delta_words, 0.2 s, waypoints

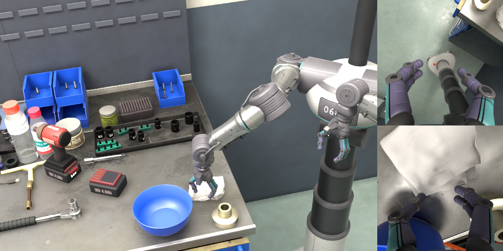R -19 951 971, -4 100 2, 93 4 -37, 37, tips 0 -25 96, 8 24 96, -8 23 96. L 313 753 891, -23 97 -12, -59 -5 80, 45, tips 0 29 96, 8 -27 97, -8 -28 97. Camera 985, -4 58 81, 100 7 0

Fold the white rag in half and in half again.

R left 2 down 12 near 2 cw 4 tipleft 1 open 1t500500500i500500500m500500500 L right 0 open 1t500500500i500500500m500500500
